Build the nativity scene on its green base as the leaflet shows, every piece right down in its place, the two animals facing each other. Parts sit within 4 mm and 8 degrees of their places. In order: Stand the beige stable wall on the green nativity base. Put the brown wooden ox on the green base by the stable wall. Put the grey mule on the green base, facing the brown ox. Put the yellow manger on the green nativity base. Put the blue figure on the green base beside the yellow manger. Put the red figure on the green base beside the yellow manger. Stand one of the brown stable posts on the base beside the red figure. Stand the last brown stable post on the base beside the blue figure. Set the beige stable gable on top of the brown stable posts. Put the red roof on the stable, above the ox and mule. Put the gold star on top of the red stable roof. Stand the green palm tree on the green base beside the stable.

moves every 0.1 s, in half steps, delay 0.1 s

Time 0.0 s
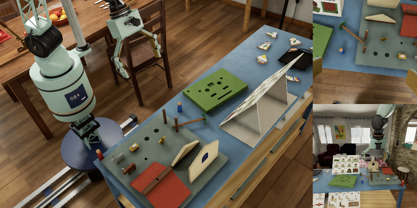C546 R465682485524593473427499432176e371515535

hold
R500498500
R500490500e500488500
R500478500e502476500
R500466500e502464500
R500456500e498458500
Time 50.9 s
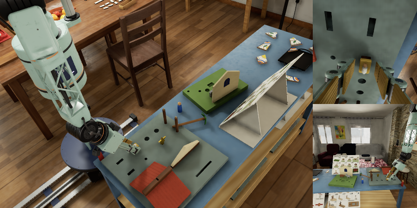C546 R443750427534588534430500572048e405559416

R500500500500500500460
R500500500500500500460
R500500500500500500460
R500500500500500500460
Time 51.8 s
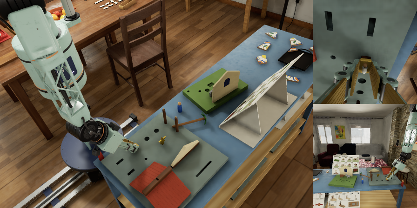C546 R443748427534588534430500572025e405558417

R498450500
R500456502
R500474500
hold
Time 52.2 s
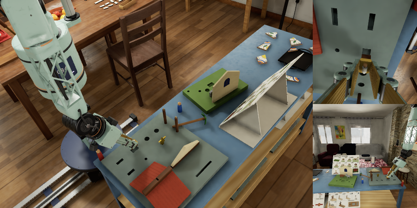C546 R443740427534588533430500572025e403550420

hold
hold
R507486510
R516470527
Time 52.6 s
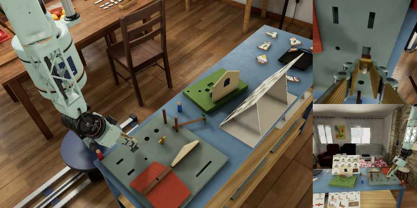C546 R443740427534588534430500572025e403549420

R535460556498502500500
R551460585
R566460602500502500500
R570458612502504500500
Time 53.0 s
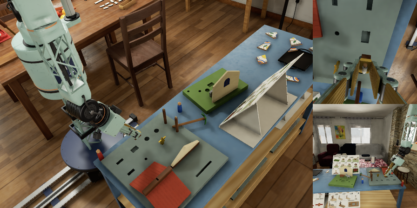C546 R453731443535588532432501573025e413540433

R570458612
R572460612504504498500
R576464611504504498500
R582472607504504498500
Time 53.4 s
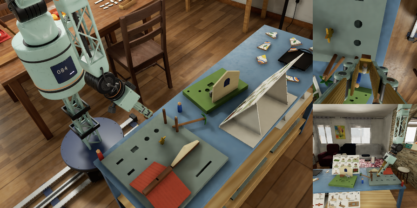C546 R466723463535589530434500575025e427530452

R590482605504504498500
R594490600502504496500
R601500594502506496500
R605508588502506496500
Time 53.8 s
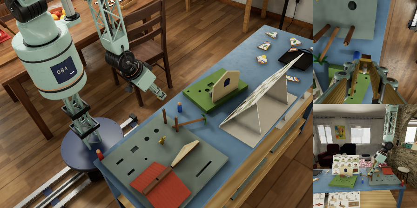C546 R487720487536589530437500578025e443528472

R609518582502506496500
R612526576500506496500
R614530573500506496500
R616534571500506496500
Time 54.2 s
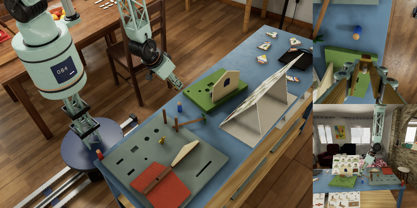C546 R506724502536589529439499580025e458534489

R616534569500506496500
R616534569
R612534567500504496500
R603536560
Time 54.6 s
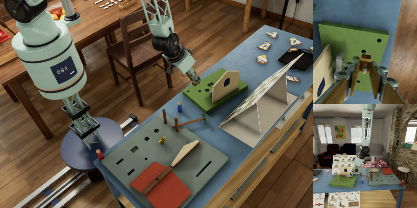C546 R530731516537589528441498581025e470544504

R583540549498504494500
R562544536
R535542518
R516534503
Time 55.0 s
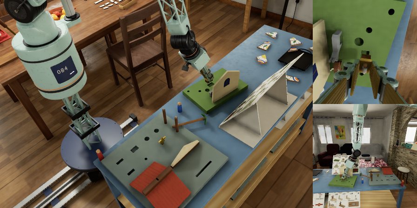C546 R545740526538588527443500582025e478554513

R504520496
hold
hold
hold
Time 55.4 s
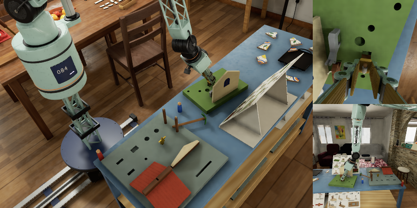C546 R546743526540588527443500582025e479556512

R498502500
R496504500502500502500
R496506500
R498508498
